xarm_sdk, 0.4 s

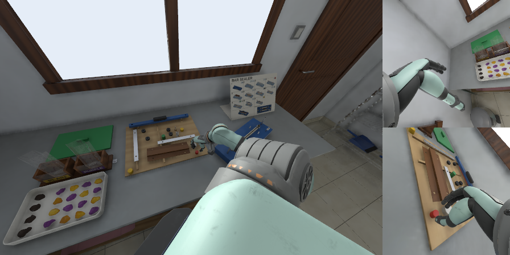R 277 -426 857, 0 0 -100, 100 8 0, 30, tips 12 18 104, 20 60 105, 5 60 106. L 386 328 1344, 0 0 -100, -100 0 0, 81, tips 13 10 103, 18 -89 104, 3 -90 105. Base. Head -52 44. Camera 69 -65 1450, 41 -57 -72, -79 -62 4
right.set_servo_cartesian([277.0, -426.5, 856.8, 180.0, -0.1, 94.9])
right.set_gripper_position(313)
right.move_thumb(12.5, 18.1, 104.3)
right.move_index(20.1, 60.3, 105.4)
right.move_middle(5.4, 60.5, 105.7)
left.set_servo_cartesian([386.1, 328.0, 1344.4, -179.9, -0.1, -90.0])
left.set_gripper_position(850)
left.move_thumb(12.7, 10.4, 103.3)
left.move_index(17.8, -89.1, 104.2)
left.move_middle(3.4, -89.6, 105.2)
base.move(0.0, 0.0, 0.0)
head.move(-51.9, 44.0)

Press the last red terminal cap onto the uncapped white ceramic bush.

right.set_servo_cartesian([275.7, -426.1, 827.2, 180.0, -0.1, 94.9])
right.set_gripper_position(316)
right.move_thumb(12.6, 17.2, 104.5)
left.set_servo_cartesian([385.9, 328.0, 1344.4, -179.9, -0.1, -90.0])
